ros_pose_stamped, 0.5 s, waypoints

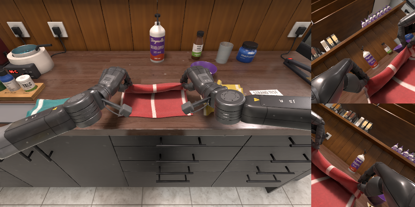R 587 -112 996, 67 21 -71, 68 20 70, 0, tips 18 37 125, 23 51 126, 7 48 125, -11 43 56, -22 42 51. L 578 104 999, 68 -21 -70, -67 21 -71, 0, tips 16 -44 122, 26 -46 124, 6 -46 124, -10 -43 56, -22 -42 51. Base. Head 0 39. Camera 122 0 1333, 72 0 -70, 0 -100 0
right_pose: {position: {x: 0.5871, y: -0.1121, z: 0.9962}, orientation: {x: 0.551, y: 0.743, z: 0.307, w: 0.224}}
right_gripper: {position: 0.0000}
right_thumb: {thumb_x: 0.0178, thumb_y: 0.0371, thumb_z: 0.1249}
right_index: {index_x: 0.0230, index_y: 0.0514, index_z: 0.1260}
right_middle: {middle_x: 0.0069, middle_y: 0.0482, middle_z: 0.1246}
right_ring: {ring_x: -0.0106, ring_y: 0.0429, ring_z: 0.0562}
right_little: {little_x: -0.0220, little_y: 0.0419, little_z: 0.0509}
left_pose: {position: {x: 0.5782, y: 0.1039, z: 0.9992}, orientation: {x: -0.547, y: 0.743, z: -0.308, w: 0.230}}
left_gripper: {position: 0.0000}
left_thumb: {thumb_x: 0.0160, thumb_y: -0.0436, thumb_z: 0.1225}
left_index: {index_x: 0.0255, index_y: -0.0458, index_z: 0.1242}
left_middle: {middle_x: 0.0059, middle_y: -0.0460, middle_z: 0.1244}
left_ring: {ring_x: -0.0101, ring_y: -0.0433, ring_z: 0.0558}
left_little: {little_x: -0.0218, little_y: -0.0417, little_z: 0.0506}
base: {forward: 0.0000, left: 0.0000, turn_left: 0.000}
head: {pan: -0.002, tilt: 0.681}

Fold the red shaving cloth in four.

right_pose: {position: {x: 0.5416, y: -0.1122, z: 0.9590}, orientation: {x: 0.531, y: 0.717, z: 0.364, w: 0.268}}
right_thumb: {thumb_x: 0.0187, thumb_y: 0.0671, thumb_z: 0.1112}
right_index: {index_x: 0.0192, index_y: 0.0346, index_z: 0.1185}
right_middle: {middle_x: 0.0046, middle_y: 0.0369, middle_z: 0.1178}
right_ring: {ring_x: -0.0108, ring_y: 0.0432, ring_z: 0.0561}
right_little: {little_x: -0.0216, little_y: 0.0419, little_z: 0.0508}
left_pose: {position: {x: 0.5322, y: 0.1030, z: 0.9611}, orientation: {x: -0.530, y: 0.718, z: -0.362, w: 0.268}}
left_thumb: {thumb_x: 0.0186, thumb_y: -0.0652, thumb_z: 0.1115}
left_index: {index_x: 0.0198, index_y: -0.0355, index_z: 0.1191}
left_middle: {middle_x: 0.0045, middle_y: -0.0344, middle_z: 0.1173}
left_ring: {ring_x: -0.0102, ring_y: -0.0435, ring_z: 0.0556}
left_little: {little_x: -0.0213, little_y: -0.0413, little_z: 0.0513}
base: {forward: 0.0001, left: 0.0000, turn_left: 0.000}
